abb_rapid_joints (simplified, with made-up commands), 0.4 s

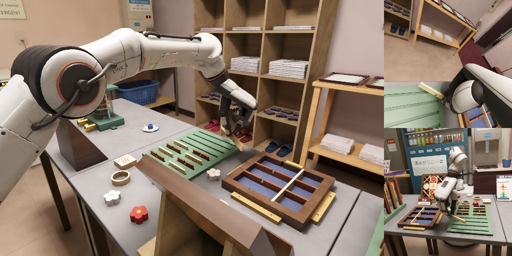R joints -11 46 49 -46 77 32, 840 88 84, -8 6 -99, 80 -59 -10, 0, tips 21 55 176, 23 78 178, 9 64 89, -15 61 79, -31 60 72. Torso joints 303. Base. Camera 237 -324 416, 64 65 -40, 71 -71 -2
MoveAbsJ [-11.0,45.7,48.8,-46.1,76.9,32.0], v10, fine, tool0;
g_MoveTo 0.0;
Set_thumb [21.4,55.4,176.1];
Set_index [23.0,77.6,178.1];
Set_middle [9.3,64.3,89.2];
Set_ring [-14.7,61.2,79.2];
Set_little [-31.3,59.7,72.0];
Set_torso [303.5];
Set_base [0.0,0.0,0.0];

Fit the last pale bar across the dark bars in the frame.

MoveAbsJ [-7.8,46.8,46.3,-51.6,89.1,38.9], v150, fine, tool0;
Set_thumb [22.2,64.5,173.0];
Set_index [25.2,68.3,174.2];
Set_middle [9.2,64.4,89.3];
Set_ring [-15.1,61.7,78.8];
Set_little [-30.3,58.9,72.8];
Set_base [0.1,-0.1,0.0];
